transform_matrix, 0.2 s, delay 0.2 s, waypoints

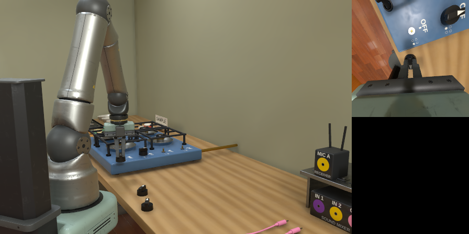R 409 73 950, 0 0 -100, 59 -81 0, 11. Base. Camera -657 -598 1307, 91 38 -17, 38 -93 -1
matrix: 0.807 0.591 0.002 0.409 0.591 -0.807 -0.001 0.073 0.001 0.002 -1.000 0.950; gripper: 0.011
base: 0.000 0.000 0.000

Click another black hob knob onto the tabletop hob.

matrix: 0.208 0.978 0.000 0.437 0.978 -0.208 -0.004 0.088 -0.003 0.001 -1.000 0.973; gripper: 0.000
base: 0.000 0.000 0.001
